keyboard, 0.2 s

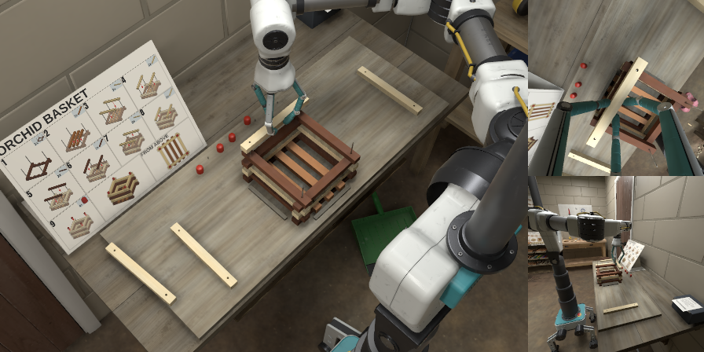R 16 1104 819, 3 100 -1, 71 -3 -71, 26, tips 0 -17 199, 17 10 200, -18 10 199. Base. Camera 1264, -1 85 52, 100 1 0

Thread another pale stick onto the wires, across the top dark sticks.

> f14 x15
